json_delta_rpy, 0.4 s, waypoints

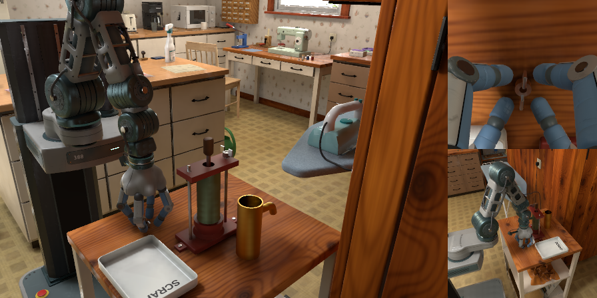R 454 54 21, 0 0 -100, 66 75 0, 36, tips 0 -27 157, 29 0 157, 0 27 157, -28 0 157. Camera 1190 -279 564, -72 57 -40, 62 79 2

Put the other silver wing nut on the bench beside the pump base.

{"arm": {"position": {"x": 6.4, "y": 25.5, "z": 137.3}, "rotation": {"roll": 0.0, "pitch": 0.0, "yaw": -0.8}, "thumb": {"thumb_x": 0.0, "thumb_y": 0.2, "thumb_z": 0.0}, "index": {"index_x": -1.7, "index_y": 0.0, "index_z": -0.3}, "middle": {"middle_x": 0.0, "middle_y": 0.2, "middle_z": 0.0}, "ring": {"ring_x": 0.2, "ring_y": 0.0, "ring_z": 0.0}}}
